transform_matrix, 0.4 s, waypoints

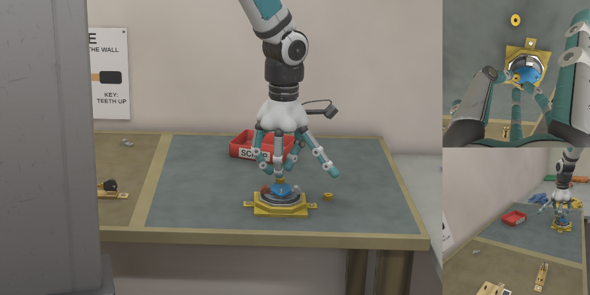R 239 -518 77, 0 0 -100, -49 87 0, 27, tips 0 -21 147, 111 -36 131, 13 17 146, -13 18 147, -113 -37 129. Camera -1098 -96 647, 91 -20 -35, -21 -98 1
matrix: -0.873 -0.487 -0.001 0.239 -0.487 0.873 -0.001 -0.518 0.001 0.000 -1.000 0.077; gripper: 0.027; thumb: 0.000 -0.021 0.147; index: 0.111 -0.036 0.131; middle: 0.013 0.017 0.146; ring: -0.013 0.018 0.147; little: -0.113 -0.037 0.129

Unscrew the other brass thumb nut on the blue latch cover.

matrix: -0.869 -0.494 -0.001 0.240 -0.494 0.869 -0.001 -0.518 0.002 0.000 -1.000 0.059; thumb: 0.000 -0.022 0.147; index: 0.112 -0.037 0.130; middle: 0.013 0.017 0.147; ring: -0.013 0.017 0.147; little: -0.112 -0.036 0.130
